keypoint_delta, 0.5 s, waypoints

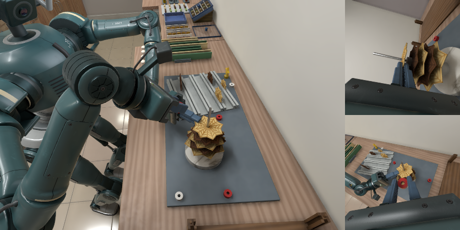R 0 300 312, 57 69 44, 61 -1 -79, 24. L 62 471 412, 78 0 -62, -1 100 0, 4. Base. Camera 635, -3 73 68, 100 4 0

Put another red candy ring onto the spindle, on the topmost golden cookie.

R500501500503499497498499504 L500508500501504500501495500 B500500500
